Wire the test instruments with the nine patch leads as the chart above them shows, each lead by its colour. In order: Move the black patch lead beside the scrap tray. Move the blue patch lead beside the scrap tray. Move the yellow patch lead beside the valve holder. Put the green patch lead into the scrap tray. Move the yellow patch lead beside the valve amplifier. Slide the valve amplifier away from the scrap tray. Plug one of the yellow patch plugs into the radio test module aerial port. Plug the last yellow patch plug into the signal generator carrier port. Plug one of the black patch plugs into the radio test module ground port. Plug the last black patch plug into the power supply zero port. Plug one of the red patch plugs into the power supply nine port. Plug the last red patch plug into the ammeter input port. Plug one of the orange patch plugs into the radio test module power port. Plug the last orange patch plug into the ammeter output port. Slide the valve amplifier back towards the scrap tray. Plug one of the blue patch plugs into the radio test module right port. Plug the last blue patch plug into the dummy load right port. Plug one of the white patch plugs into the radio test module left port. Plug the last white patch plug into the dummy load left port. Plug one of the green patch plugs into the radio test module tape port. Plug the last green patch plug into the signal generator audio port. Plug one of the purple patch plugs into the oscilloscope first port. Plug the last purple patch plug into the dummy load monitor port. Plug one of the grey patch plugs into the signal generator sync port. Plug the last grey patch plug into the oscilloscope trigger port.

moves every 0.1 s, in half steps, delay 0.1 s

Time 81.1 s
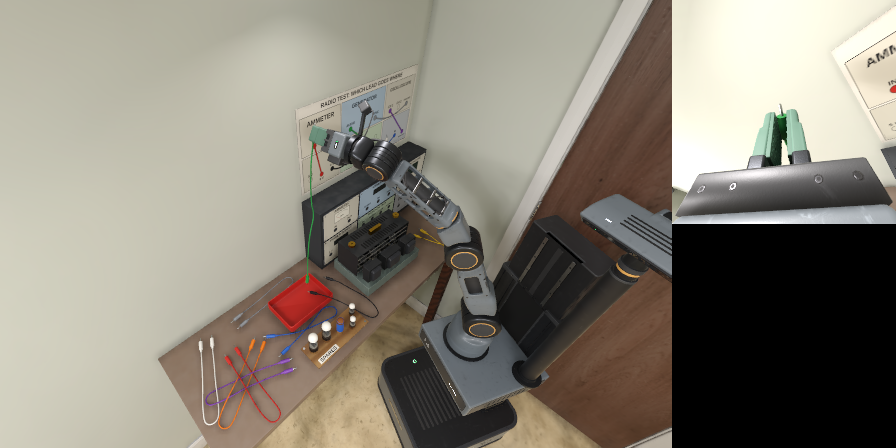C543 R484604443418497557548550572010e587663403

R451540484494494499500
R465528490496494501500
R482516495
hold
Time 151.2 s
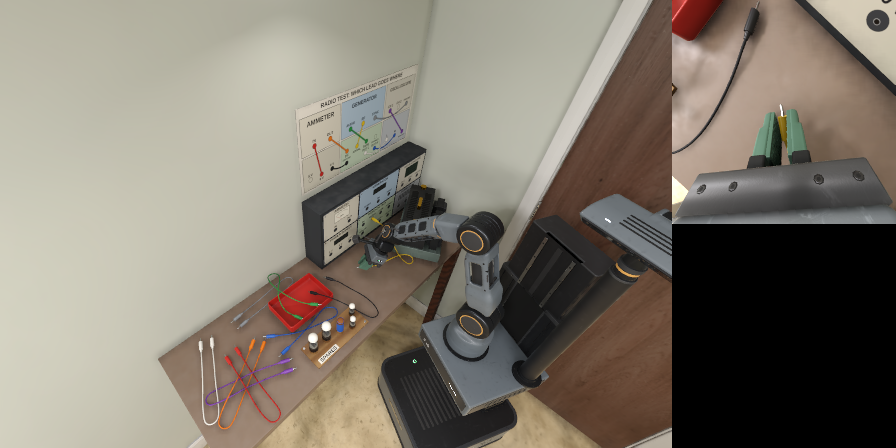C543 R530755461450586495489499599010e602660416

hold
hold
hold
R500500500
R500504500
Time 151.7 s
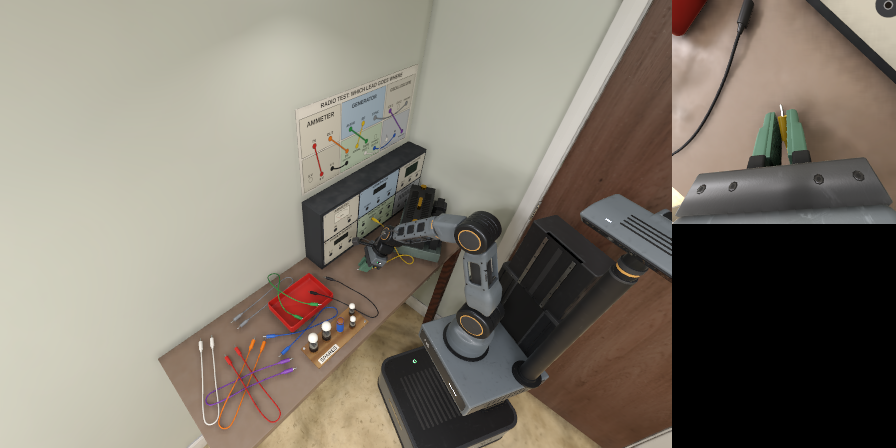C543 R530756462450587495490499599010e601660416

R500510500
R500512500
R500512500
R500512500
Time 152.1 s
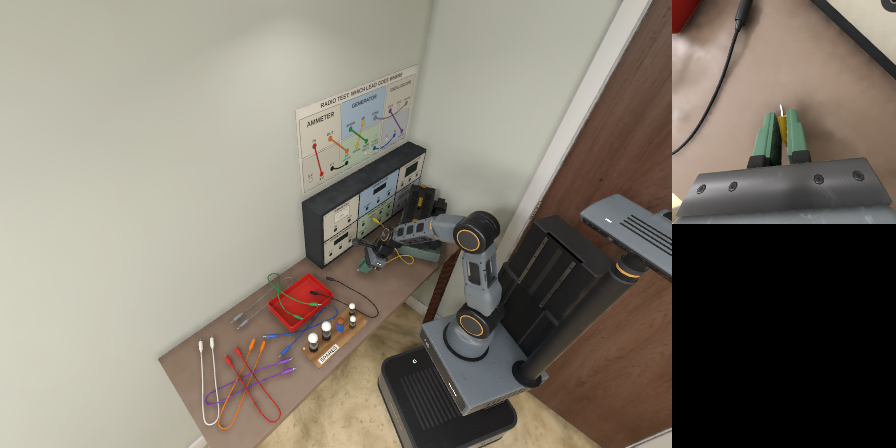C543 R530758461450586495489499599010e601660417

R500512500
R500512500
R500510500
R500500500
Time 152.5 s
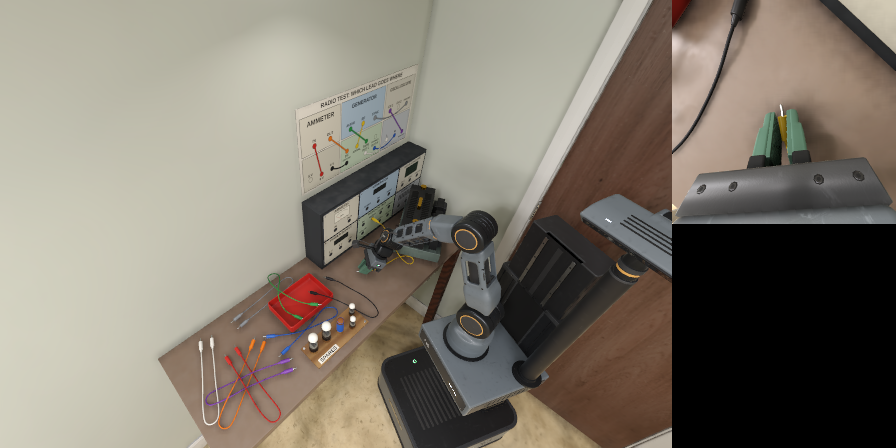C543 R530760461450586495490499599010e600661418

hold
hold
hold
hold
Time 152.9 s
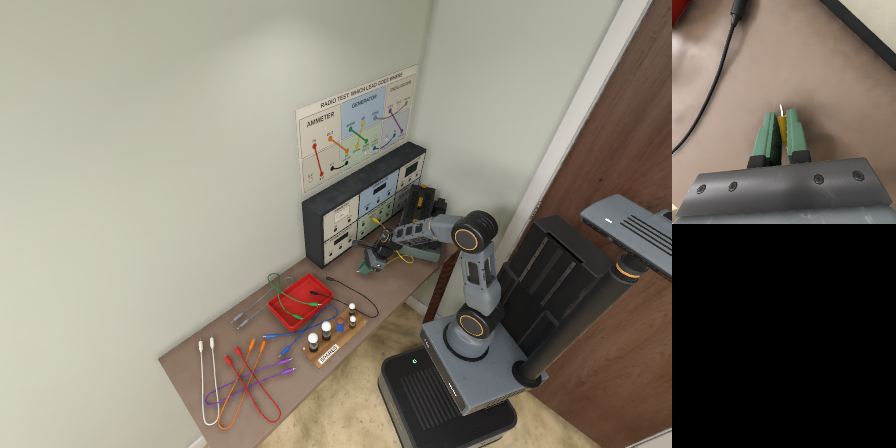C543 R530760461450586495489499599010e600661418

hold
R500500500500500500514
hold
hold
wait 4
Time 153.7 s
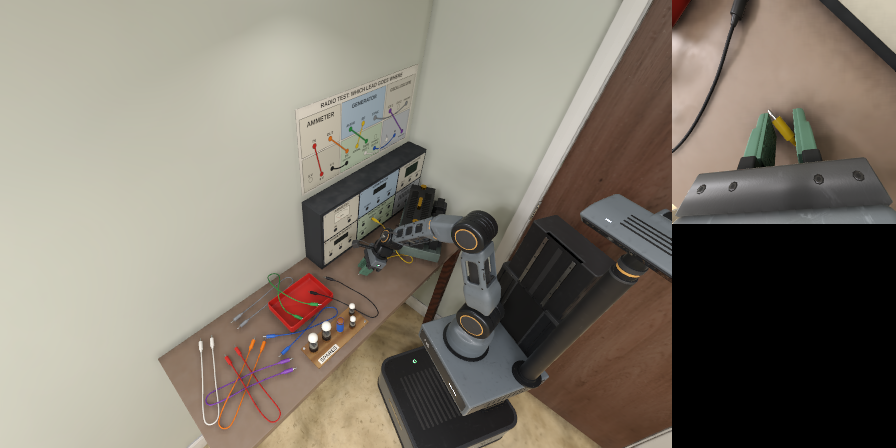C543 R530759462450586495489499599024e600661418

hold
R497476499499500506518
R497450499500500512500
R498420501502500525500
R500408500501500535500
